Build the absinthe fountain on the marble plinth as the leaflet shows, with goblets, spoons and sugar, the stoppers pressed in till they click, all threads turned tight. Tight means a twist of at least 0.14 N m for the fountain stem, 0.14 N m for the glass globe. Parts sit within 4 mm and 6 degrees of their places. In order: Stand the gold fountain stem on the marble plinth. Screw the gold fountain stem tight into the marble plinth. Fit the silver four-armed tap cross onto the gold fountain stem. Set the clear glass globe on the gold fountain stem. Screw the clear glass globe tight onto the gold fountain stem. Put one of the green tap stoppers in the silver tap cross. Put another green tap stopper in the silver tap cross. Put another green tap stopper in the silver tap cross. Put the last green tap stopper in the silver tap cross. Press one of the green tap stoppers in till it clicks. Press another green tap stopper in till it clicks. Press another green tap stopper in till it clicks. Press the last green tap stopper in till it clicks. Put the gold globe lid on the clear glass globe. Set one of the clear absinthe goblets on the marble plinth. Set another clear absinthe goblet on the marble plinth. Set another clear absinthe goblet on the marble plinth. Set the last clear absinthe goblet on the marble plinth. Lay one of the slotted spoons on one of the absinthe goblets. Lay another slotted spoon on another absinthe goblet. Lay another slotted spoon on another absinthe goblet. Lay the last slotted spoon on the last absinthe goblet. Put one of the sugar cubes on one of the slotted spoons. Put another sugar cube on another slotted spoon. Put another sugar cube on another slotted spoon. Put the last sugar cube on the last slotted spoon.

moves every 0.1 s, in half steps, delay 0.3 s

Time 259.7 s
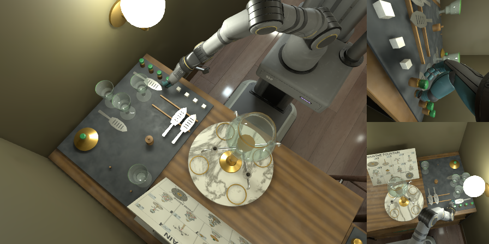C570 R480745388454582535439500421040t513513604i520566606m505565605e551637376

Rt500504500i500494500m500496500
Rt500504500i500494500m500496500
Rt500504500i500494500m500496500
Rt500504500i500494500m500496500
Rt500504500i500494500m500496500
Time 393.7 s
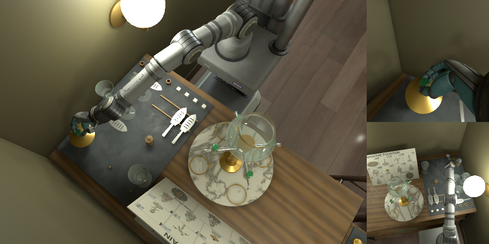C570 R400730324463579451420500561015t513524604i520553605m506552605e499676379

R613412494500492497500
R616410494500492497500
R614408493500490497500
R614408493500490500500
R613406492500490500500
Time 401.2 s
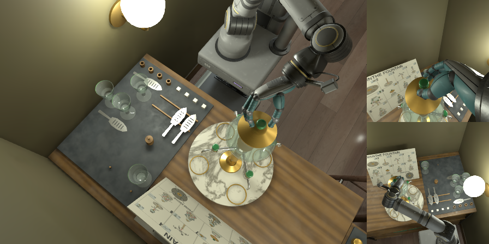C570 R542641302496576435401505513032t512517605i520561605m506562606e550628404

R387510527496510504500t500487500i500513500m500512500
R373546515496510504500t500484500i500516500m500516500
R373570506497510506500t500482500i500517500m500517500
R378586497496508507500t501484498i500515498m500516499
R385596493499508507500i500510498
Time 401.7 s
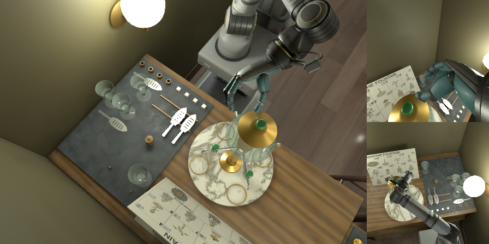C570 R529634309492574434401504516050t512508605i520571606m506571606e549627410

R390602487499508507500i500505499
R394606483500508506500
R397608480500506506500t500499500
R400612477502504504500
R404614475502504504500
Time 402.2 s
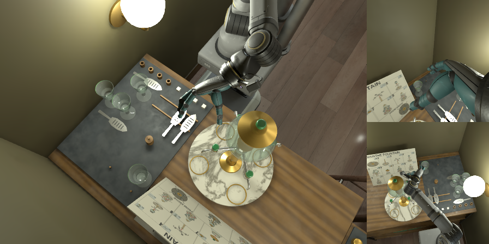C570 R505652308485573433402500522080t513490603i520590604m506589605e548626413

R408614473503502503500
R409616472506500503500e472524429
R411616470507498501500
R412618469507496498500
R414618470510494495500
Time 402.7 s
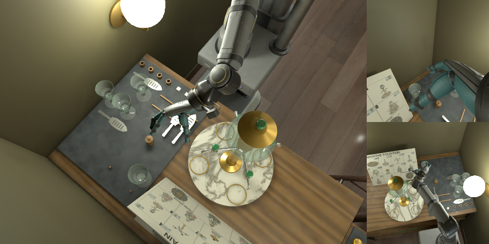C570 R485675303481574435403497525080t513490603i520589604m506589605e543628404

R416620470511490494500
R422616473512486492500
R434598478512484492500
R448576483510486492500
R468548487507490495500
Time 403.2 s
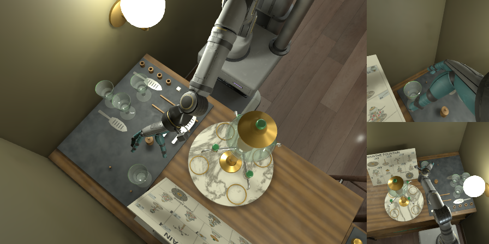C570 R468699297485578440402497521080t513490603i520589604m506589605e535635389

hold
R494510497
hold
hold
hold
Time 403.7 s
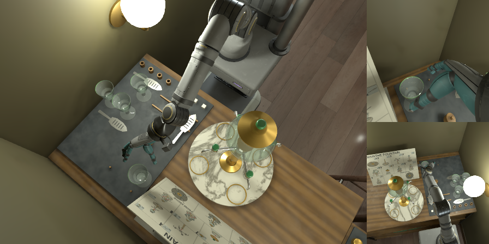C570 R460711294492582443401500513080t513490603i520589604m506589605e527643382

R499500501
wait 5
R501498501
hold
hold
hold
R492518488
R487534475
R486548468
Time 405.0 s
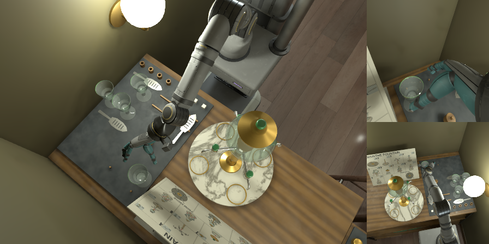C570 R460712294492582443401500513080t513490603i520589604m506589605e527643382

R487550469
R492550474
R495550476
R496548478
R498544479
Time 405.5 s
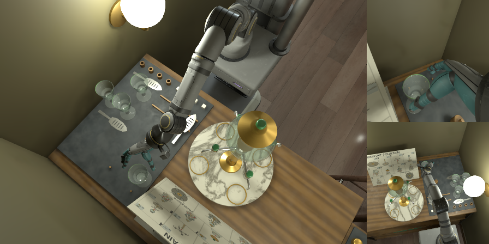C570 R458719290493582444401500513080t513490603i520589604m506589605e524648377

R498530485
hold
hold
Rt500507501i500497501m500496500
R499500501t500513501i500492501m500490500
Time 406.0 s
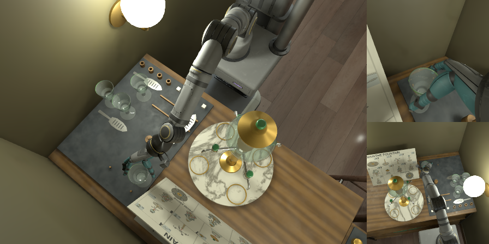C570 R458727285493582444401500513080t513490603i520589604m506589605e523655372

Rt500515501i500489501m500487501
Rt500513500i500496500m500487500
Rt500512500i500505500m500488500
Rt499500500m500488500
Rt500510500i499491501m500497500
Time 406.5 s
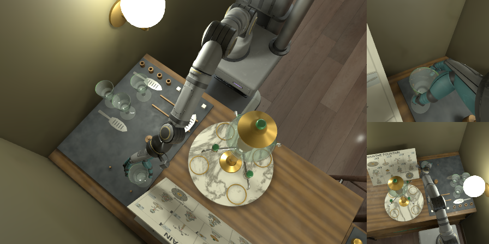C570 R458728285492582443401500513064t513503605i520580605m506578605e523656371

Rt501520498i499481501m500495499
Rt502531495m499491498
Ri500492500m499488498
hold
Rt502526496m500487498
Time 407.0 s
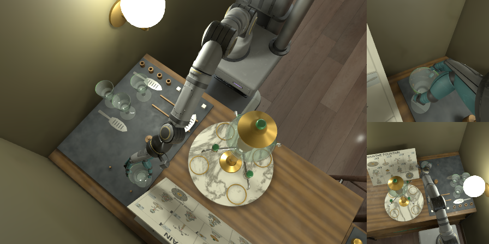C570 R458728285493582443401500513057t513506604i520576606m506574605e523656371

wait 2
R499486501
R499472501
R499458501
R500450500
R500446500
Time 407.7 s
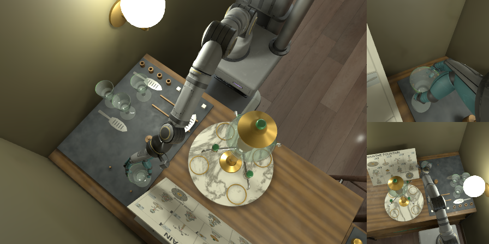C570 R458728285493582443401500513056t513507604i520578605m506574605e523656371

R499450501
R499464501
hold
hold
hold
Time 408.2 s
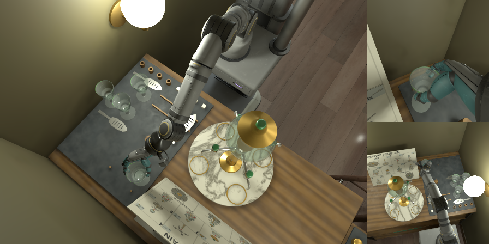C570 R458719285492582443401500513056t513507604i520578605m506574605e522652374

hold
R507500519499490501500
R515506538499478501500e517464526
R524510560499466501500
R532512569499458501500
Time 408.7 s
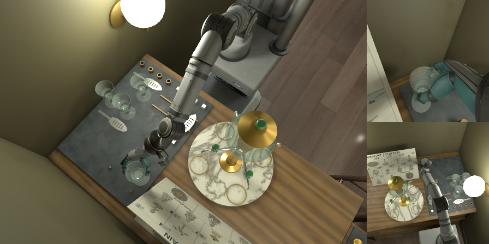C570 R458717285493582443401500513056t513507604i520578605m506575605e522652375

R537514572497452500500
R539512567497450500500
R541512559497448497500
R541510550497448497500
R540506542498448496500
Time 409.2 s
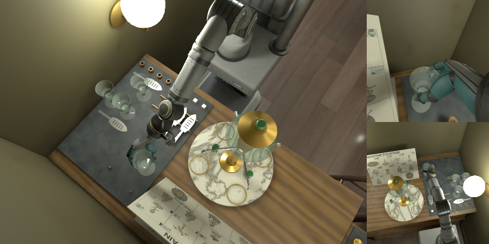C570 R463719296506581442401498487056t513507604i520578605m506575605e526643382

R538502532498448496500
R539500522498448496500
R539498514500448497500
R538496505501448496500
R537494498503448497500
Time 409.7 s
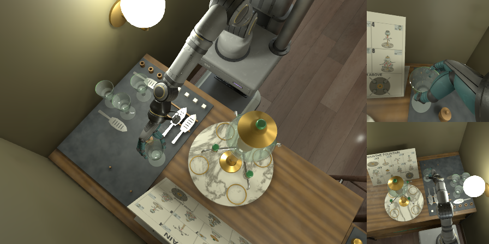C570 R472720305527580447412499453056t513507604i520578605m506575605e528639387

R539494490503448497500
R542494484503448500500
R547498475504448501500
R550500472503452503500
R545504474503460503500
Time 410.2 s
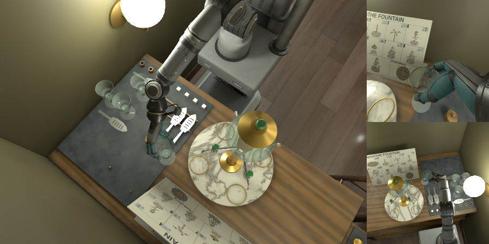C570 R480720306544580459432501427056t513507604i520578605m506575605e525640387

R537506480503468503500
R523504486
R514502491500488503500
hold
hold
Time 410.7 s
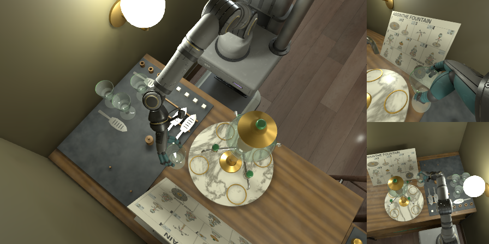C570 R490720301553581477457502410056t513507604i520578605m506575605e523644383

hold
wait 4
R503498500501500499500
R506500500
R517500496503500497500
R529502494506500497500
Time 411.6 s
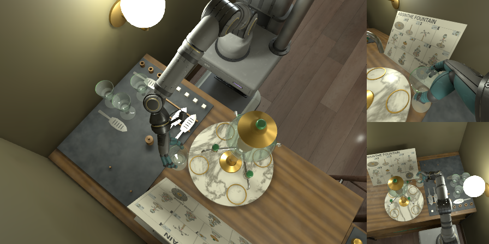C570 R491721300553582480462502407056t513507604i520578605m506575605e522645382

R543504491508500497500
R555508487513500495500
R563508484513500495500
R564508486512500492500
R559508486511500494500
